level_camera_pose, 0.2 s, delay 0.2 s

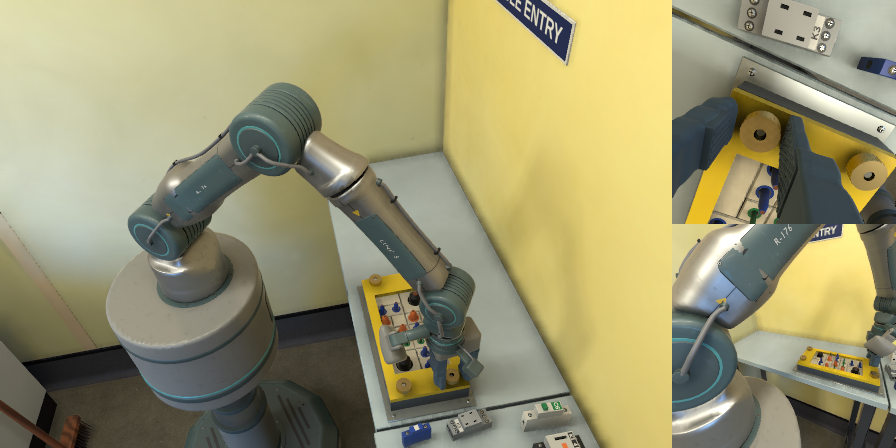R 108 913 543, 0 100 1, -96 0 -27, 38. Base. Camera 973, -7 67 74, 99 11 0
R527728386500600501404500473038 B500500500

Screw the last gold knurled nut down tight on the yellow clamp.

R528728385500600500418500443000
